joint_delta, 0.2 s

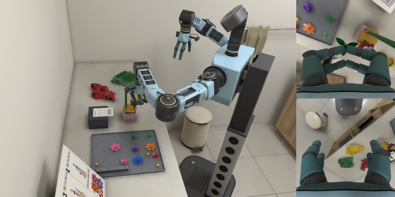R joints 99 24 -63 110 109 -115 2, 344 -51 1189, 0 0 -100, 0 100 0, 112, tips 19 -66 131, 19 66 131, -19 66 131, -19 -66 131. L joints 76 78 -73 120 -91 95 16, 403 323 1012, 0 1 -100, 91 -42 0, 1, tips 19 9 109, 19 -9 109, -19 -6 108, -19 6 108. Torso joints 733. Base. Camera -180 1256 1855, 40 -70 -59, -85 -53 6

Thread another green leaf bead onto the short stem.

L529424509469514538429499t500496498i500506496m500504497r500495497 B500500500
